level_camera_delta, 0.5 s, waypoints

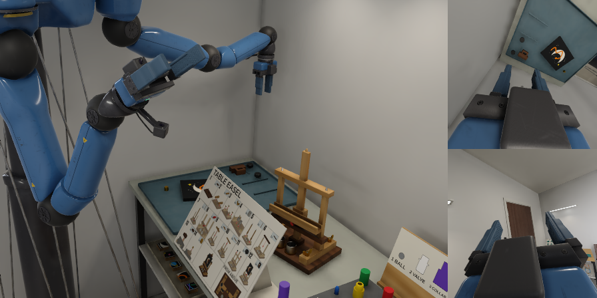R -69 178 791, 70 -59 -41, -51 0 -86, 94. L 180 539 1864, 0 100 0, -71 -1 -70, 45. Base. Camera 943, 1 40 92, 100 -3 0

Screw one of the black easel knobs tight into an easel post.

R500625501 L500625500 B500500500
